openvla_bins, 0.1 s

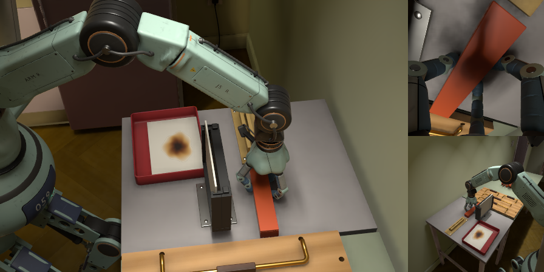R 144 118 1193, 3 69 73, 99 -9 5, 44, tips 0 -35 146, 22 17 144, -22 16 144. Camera 970, -3 -69 -72

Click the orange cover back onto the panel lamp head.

128 128 128 128 128 128 53 128 127 128 129 127 128 127 127 128
